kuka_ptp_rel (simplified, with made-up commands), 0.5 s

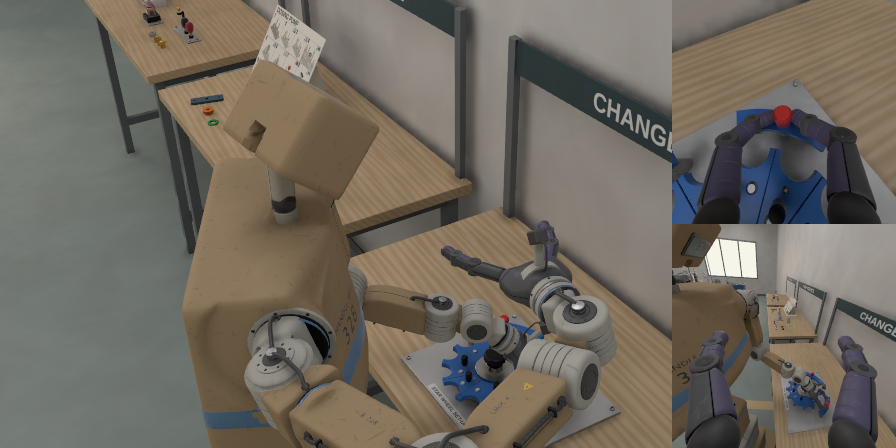R joints 107 56 -95 108 4 55 -167, 320 -88 638, -29 95 -7, 96 29 3, 126, tips 0 -74 146, 0 74 147. L joints 5 0 -11 80 5 -34 93, 516 218 75, 77 -6 -64, -8 -100 0, 15, tips 0 15 145, 0 -17 146. Torso joints 734. Base. Camera 144 -1128 1365, -4 84 -55, 100 0 -7

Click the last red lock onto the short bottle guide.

L: PTP_REL {A1 0.06, A2 0.00, A3 0.00, A4 0.26, A5 0.11, A6 -0.12, A7 -0.10}
L: GRIP(22.0)
L: SET_thumb({thumb_x 0.0, thumb_y 15.2, thumb_z 4.5})
L: SET_index({index_x 0.0, index_y -19.9, index_z 5.8})
